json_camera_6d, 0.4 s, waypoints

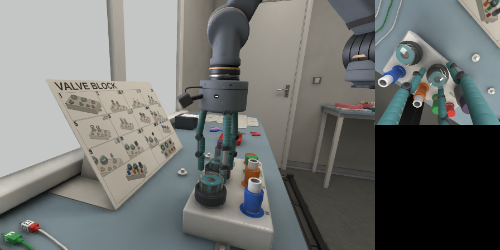R 71 100 433, -3 98 22, -91 -12 40, 66. Camera 269, 3 -97 -22
{"arm": {"position": [0.071, 0.100, 0.433], "rotation": [-0.416, 0.188, -0.890, -0.909, -0.115, 0.400], "gripper": 0.066}}

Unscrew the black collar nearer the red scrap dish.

{"arm": {"position": [0.071, 0.100, 0.433], "rotation": [-0.409, 0.191, -0.892, -0.912, -0.112, 0.394], "gripper": 0.048}}
